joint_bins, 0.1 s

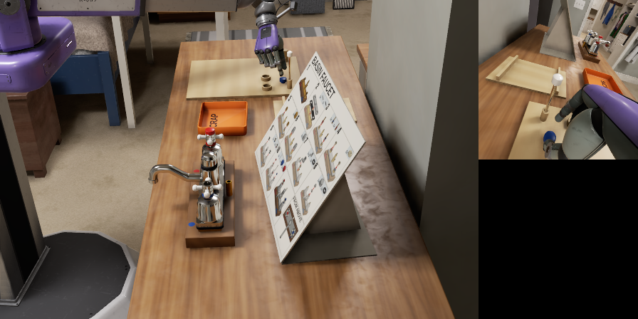R joints -31 80 265 -40 -93 140, 741 261 55, 34 -6 -94, -16 -99 0, 15, tips 15 24 122, 15 71 123, 7 36 87, -9 32 79, -18 32 70. Torso joints 708. Camera 832 -1480 824, -11 84 -53, 99 11 -4

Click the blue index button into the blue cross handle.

128 128 128 128 128 128 40 128 128 128 128 128 128 128 128 128 128 128 128 128 128 128 128
